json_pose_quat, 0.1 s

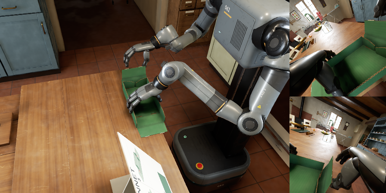R 505 -152 103, 39 21 -90, 91 -23 34, 59, tips 17 9 123, 27 85 125, 6 85 124, -16 85 121. L 511 47 40, -2 -9 -100, -100 3 2, 96, tips 16 26 115, 30 -118 115, 6 -116 119, -19 -115 116. Base. Camera 733 749 799, -22 -68 -70, -96 27 3
{"right": {"position": [0.505, -0.152, 0.103], "rotation": [0.045, 0.751, 0.619, 0.224], "gripper": 0.059, "thumb": [0.017, 0.009, 0.123], "index": [0.027, 0.085, 0.125], "middle": [0.006, 0.085, 0.124], "ring": [-0.016, 0.085, 0.121]}, "left": {"position": [0.511, 0.047, 0.040], "rotation": [0.040, 0.695, -0.718, 0.024], "gripper": 0.096, "thumb": [0.016, 0.026, 0.115], "index": [0.030, -0.118, 0.115], "middle": [0.006, -0.116, 0.119], "ring": [-0.019, -0.115, 0.116]}, "base": [0.000, 0.000, 0.000]}

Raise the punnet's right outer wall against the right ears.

{"right": {"position": [0.507, -0.144, 0.101], "rotation": [0.008, 0.759, 0.629, 0.169], "gripper": 0.057, "thumb": [0.017, 0.010, 0.124], "index": [0.027, 0.083, 0.125], "middle": [0.006, 0.083, 0.124], "ring": [-0.016, 0.083, 0.121]}, "left": {"position": [0.510, 0.047, 0.036], "rotation": [0.041, 0.694, -0.718, 0.023], "thumb": [0.015, 0.009, 0.122], "index": [0.033, -0.109, 0.118], "middle": [0.006, -0.108, 0.121], "ring": [-0.022, -0.110, 0.118]}}
